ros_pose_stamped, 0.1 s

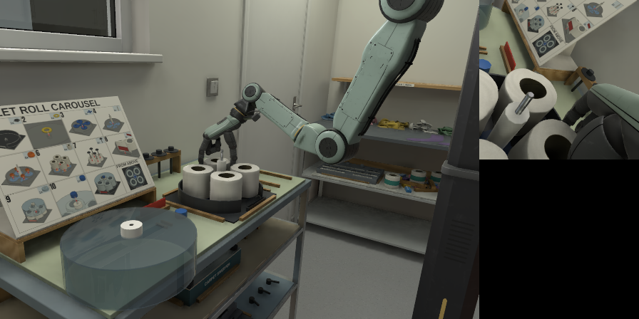R 618 22 984, 0 1 -100, 73 69 0, 61, tips 20 2 149, 19 110 150, 8 54 76, -14 52 68. Base. Camera -119 988 1342, 53 -80 -27, -82 -56 5
pose: {position: {x: 0.6181, y: 0.0220, z: 0.9836}, orientation: {x: -0.395, y: -0.919, z: -0.002, w: 0.001}}
gripper: {position: 0.0614}
thumb: {thumb_x: 0.0200, thumb_y: 0.0017, thumb_z: 0.1493}
index: {index_x: 0.0188, index_y: 0.1099, index_z: 0.1504}
middle: {middle_x: 0.0079, middle_y: 0.0545, middle_z: 0.0758}
ring: {ring_x: -0.0136, ring_y: 0.0522, ring_z: 0.0677}
base: {forward: 0.0000, left: 0.0000, turn_left: 0.000}

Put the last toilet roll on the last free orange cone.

pose: {position: {x: 0.6185, y: 0.0219, z: 0.9829}, orientation: {x: -0.395, y: -0.919, z: -0.003, w: 0.000}}
gripper: {position: 0.0464}
thumb: {thumb_x: 0.0200, thumb_y: 0.0077, thumb_z: 0.1493}
index: {index_x: 0.0198, index_y: 0.1039, index_z: 0.1504}
middle: {middle_x: 0.0080, middle_y: 0.0537, middle_z: 0.0763}
ring: {ring_x: -0.0136, ring_y: 0.0523, ring_z: 0.0677}
base: {forward: 0.0002, left: 0.0000, turn_left: 0.000}
